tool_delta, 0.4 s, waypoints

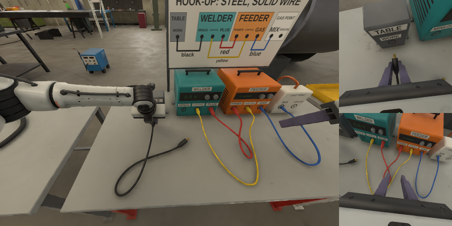R 398 281 240, -7 88 47, 99 0 15, 39. L -83 443 387, -1 91 42, 100 1 1, 20. Base. Head 0 45. Camera 512, 0 70 71, 100 0 0

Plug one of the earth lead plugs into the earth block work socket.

R500500500 L522501515501500496480 B500500500 E501500
